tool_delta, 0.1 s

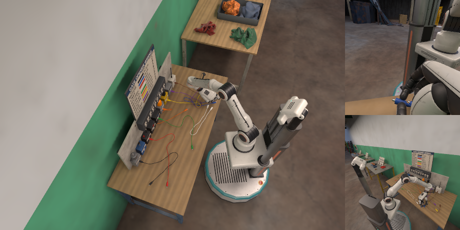R 285 1775 1200, 41 87 29, 67 -7 -74, 0, tips 24 50 155, 27 78 157, 9 62 91, -14 59 81, -31 58 73. Base. Camera 1819, -5 87 50, 100 5 0

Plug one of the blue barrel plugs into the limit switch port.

R559509480504499512500t501507497i501493496m500502498r500502499l500501499 B500500500
